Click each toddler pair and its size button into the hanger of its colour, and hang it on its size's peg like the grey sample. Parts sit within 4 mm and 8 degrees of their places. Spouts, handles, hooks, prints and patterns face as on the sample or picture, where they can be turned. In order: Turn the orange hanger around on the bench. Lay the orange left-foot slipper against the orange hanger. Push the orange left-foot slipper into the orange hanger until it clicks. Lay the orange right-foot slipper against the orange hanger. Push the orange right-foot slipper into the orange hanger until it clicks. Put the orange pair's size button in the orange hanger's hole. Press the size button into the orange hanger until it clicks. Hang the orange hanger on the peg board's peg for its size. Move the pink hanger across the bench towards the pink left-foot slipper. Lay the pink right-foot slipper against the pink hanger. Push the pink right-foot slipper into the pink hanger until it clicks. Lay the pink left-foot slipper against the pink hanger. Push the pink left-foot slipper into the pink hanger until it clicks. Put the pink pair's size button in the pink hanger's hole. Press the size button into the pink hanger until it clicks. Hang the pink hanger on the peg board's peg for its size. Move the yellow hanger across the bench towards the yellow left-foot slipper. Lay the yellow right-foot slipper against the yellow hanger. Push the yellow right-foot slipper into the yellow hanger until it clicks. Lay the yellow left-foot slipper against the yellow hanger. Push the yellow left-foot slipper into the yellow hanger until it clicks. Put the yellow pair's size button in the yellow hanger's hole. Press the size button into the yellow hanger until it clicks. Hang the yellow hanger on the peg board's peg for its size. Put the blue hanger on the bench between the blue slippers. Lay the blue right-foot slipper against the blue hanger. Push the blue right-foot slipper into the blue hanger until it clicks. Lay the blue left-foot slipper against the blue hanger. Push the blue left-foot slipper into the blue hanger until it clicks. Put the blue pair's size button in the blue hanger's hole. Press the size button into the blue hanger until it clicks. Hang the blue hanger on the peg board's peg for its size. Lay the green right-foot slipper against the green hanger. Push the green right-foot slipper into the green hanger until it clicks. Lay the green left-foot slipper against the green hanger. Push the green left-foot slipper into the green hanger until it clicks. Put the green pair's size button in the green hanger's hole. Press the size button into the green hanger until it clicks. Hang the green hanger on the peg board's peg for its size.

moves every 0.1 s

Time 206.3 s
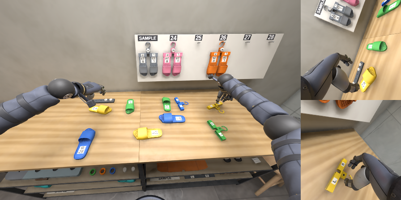C540 R623617387500600500591500541039t515520624i524573625m506574625r490540567l479539559e606569295 L421590359471590534455518412068t515495624i523411626m506412625r490460566l479461560e368564265 E501540

hold
hold
hold
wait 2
L494505504499499499500
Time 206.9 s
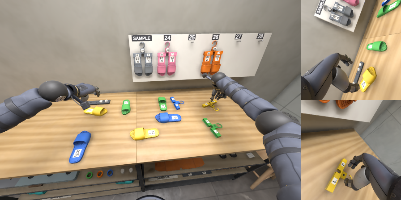C540 R618617390500600500590500544039t515520624i524573625m506574625r490540567l479539559e604569298 L417590357470590533458518411068t515495624i523411626m506412625r490460566l479461560e367564261 E499540

L487511510497497497500
L479519516494495494500
R500500500 L473524521492493492500
L468528525490491490500
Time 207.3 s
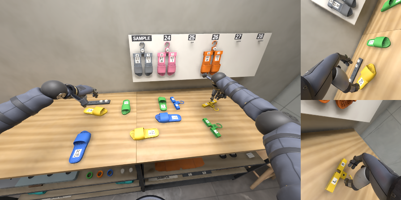C540 R618617390500600500590500544039t515520624i524573625m506574625r490540567l479539559e604569298 L409598363476594523465514407068t515495624i523411626m506412625r490460566l479461560e368566263 E499540

L465530528488489489500
L468528526489490490500
L473524521492492493500
L480517515495495496500
